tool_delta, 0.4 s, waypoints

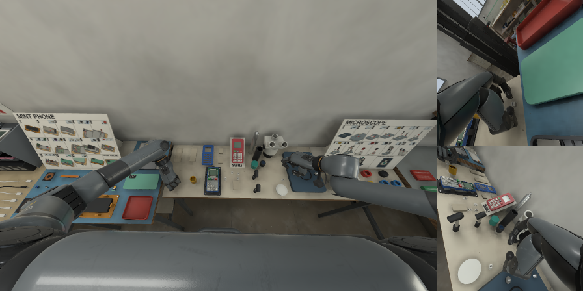R 332 623 288, -1 100 -1, -55 0 83, 5, tips 17 31 108, 25 61 109, 6 43 75, -13 40 66. L -233 749 274, 21 98 5, -38 3 93, 6, tips 17 -30 108, 25 -62 109, 6 -44 75, -13 -40 67. Base. Camera 757, 0 83 56, 100 0 0

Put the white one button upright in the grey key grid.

Rt500500500i500500500m500500500r500500500 L503500513t500500500i500500500m500500500r500500500 B500500500
